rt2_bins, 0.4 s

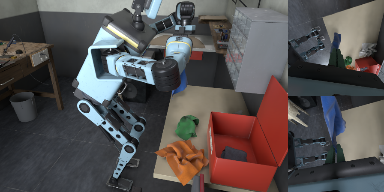R 367 -30 232, -4 49 -87, 100 2 -3, 8. L 387 148 312, 4 -14 -99, 88 -46 10, 2. Base. Camera 430 -1146 672, -19 85 -49, 97 22 0

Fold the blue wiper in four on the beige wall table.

0 122 115 143 89 137 128 255 115 133 113 135 145 175 255 128 128 128
